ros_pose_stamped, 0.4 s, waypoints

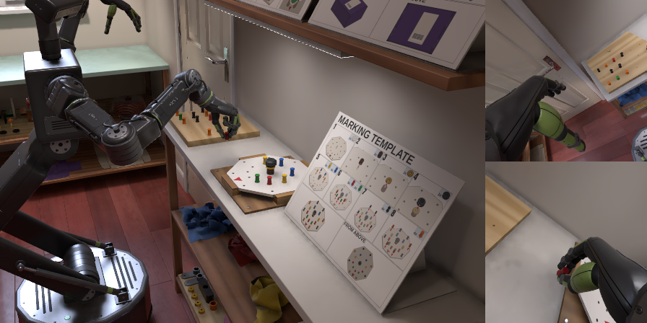R 493 -355 91, 8 -1 -100, 100 -4 8, 5, tips 15 37 124, 24 57 126, 6 56 125, -10 43 56, -22 42 51. L 287 175 343, 0 0 -100, -100 0 0, 96, tips 15 12 123, 21 -106 124, 4 -106 125, -13 -107 122, -28 -104 102. Base. Camera -25 -1737 685, 35 84 -42, 92 -38 0
right_pose: {position: {x: 0.4931, y: -0.3549, z: 0.0913}, orientation: {x: 0.722, y: 0.691, z: 0.026, w: 0.029}}
right_gripper: {position: 0.0046}
right_thumb: {thumb_x: 0.0152, thumb_y: 0.0371, thumb_z: 0.1242}
right_index: {index_x: 0.0244, index_y: 0.0570, index_z: 0.1256}
right_middle: {middle_x: 0.0065, middle_y: 0.0564, middle_z: 0.1252}
right_ring: {ring_x: -0.0099, ring_y: 0.0425, ring_z: 0.0558}
right_little: {little_x: -0.0217, little_y: 0.0415, little_z: 0.0511}
left_pose: {position: {x: 0.2871, y: 0.1749, z: 0.3430}, orientation: {x: 0.707, y: -0.707, z: -0.001, w: 0.000}}
left_gripper: {position: 0.0960}
left_thumb: {thumb_x: 0.0150, thumb_y: 0.0120, thumb_z: 0.1231}
left_index: {index_x: 0.0211, index_y: -0.1056, index_z: 0.1242}
left_middle: {middle_x: 0.0040, middle_y: -0.1062, middle_z: 0.1253}
left_ring: {ring_x: -0.0126, ring_y: -0.1069, ring_z: 0.1215}
left_little: {little_x: -0.0281, little_y: -0.1044, little_z: 0.1022}
base: {forward: 0.0000, left: 0.0000, turn_left: 0.000}

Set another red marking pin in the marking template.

right_pose: {position: {x: 0.5121, y: -0.4544, z: 0.0901}, orientation: {x: 0.781, y: 0.623, z: 0.019, w: 0.036}}
right_gripper: {position: 0.0000}
right_thumb: {thumb_x: 0.0172, thumb_y: 0.0472, thumb_z: 0.1212}
right_index: {index_x: 0.0231, index_y: 0.0514, index_z: 0.1237}
right_middle: {middle_x: 0.0062, middle_y: 0.0524, middle_z: 0.1233}
right_ring: {ring_x: -0.0100, ring_y: 0.0428, ring_z: 0.0556}
right_little: {little_x: -0.0213, little_y: 0.0415, little_z: 0.0510}
left_pose: {position: {x: 0.2874, y: 0.1753, z: 0.3430}, orientation: {x: 0.707, y: -0.707, z: 0.000, w: 0.000}}
base: {forward: -0.0002, left: 0.0001, turn_left: 0.000}
